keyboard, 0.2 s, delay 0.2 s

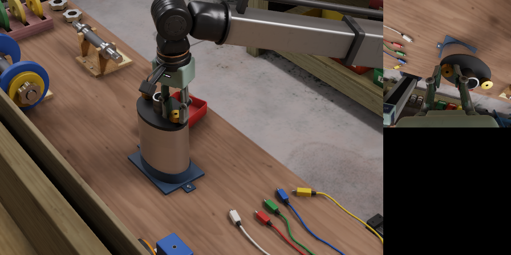R -51 818 1064, 0 100 0, -88 0 48, 27. Camera 1011, -1 63 78, 100 2 0

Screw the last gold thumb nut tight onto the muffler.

> x11
